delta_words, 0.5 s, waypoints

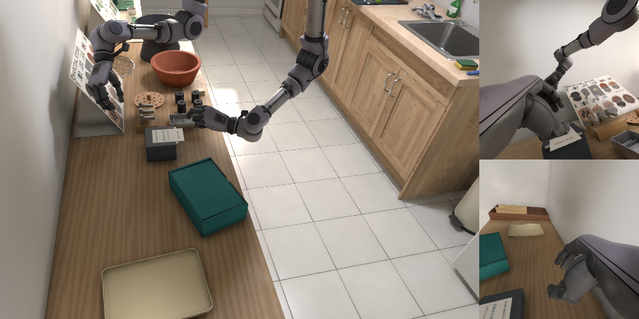R -362 718 1048, 40 89 -21, -36 -6 -93, 41, tips 15 19 124, 23 75 125, 5 75 126, -11 40 66, -27 37 59. L -102 802 1101, -77 53 35, 60 79 13, 28, tips 15 -25 124, 22 -68 125, 5 -68 125, -11 -40 67, -27 -38 60. Base. Camera 1748, 5 67 74, 100 -8 0

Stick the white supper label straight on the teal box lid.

R right 0 tipaway 0 close 1t500500500i500500500m500500500r500500500l500500500 L left 35 down 58 near 9 tipaway 0 close 1t500500500i500500500m500500500r500500500l500500500
